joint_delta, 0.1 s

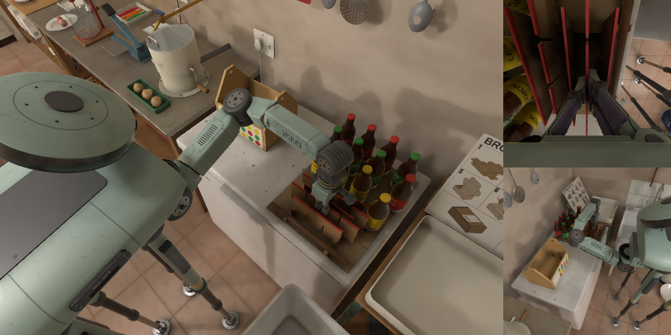R joints 1 107 78 103 71 97 -8, 495 -388 108, 0 0 -100, -99 15 0, 2. Torso joints 618. Base. Camera 42 -525 945, 44 40 -81, 58 -81 -8

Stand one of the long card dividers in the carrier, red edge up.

R506530471467469532511498
